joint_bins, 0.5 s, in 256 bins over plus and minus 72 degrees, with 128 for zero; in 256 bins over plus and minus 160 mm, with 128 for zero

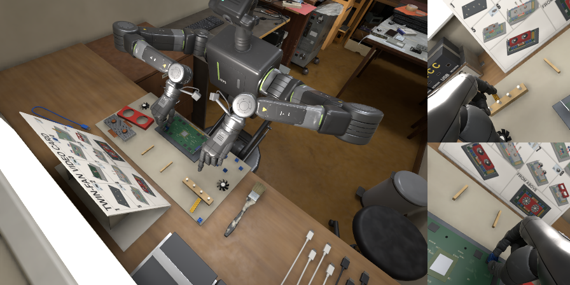R joints 116 31 -93 127 64 -91 97, 457 -57 855, 0 0 -100, 100 -1 0, 1, tips 16 36 125, 17 58 125, 7 45 63, -10 43 56, -22 42 50. L joints 148 56 -117 128 80 -70 71, 476 203 921, 0 0 -100, -100 2 0, 70, tips 15 12 123, 15 -102 125, 7 -44 74, -10 -40 66, -21 -39 60. Torso joints 140. Base. Camera 786 416 1531, -48 -33 -81, -66 75 9

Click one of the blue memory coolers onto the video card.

126 128 127 128 126 126 132 0 128 128 128 128 128 128 128 128 128 128 128 128 128 128 128 122 144 138 122 156 144 54 118 128 118 128 128 145 128 128 128 128 128 128 128 128 128 128 128 128 128 128
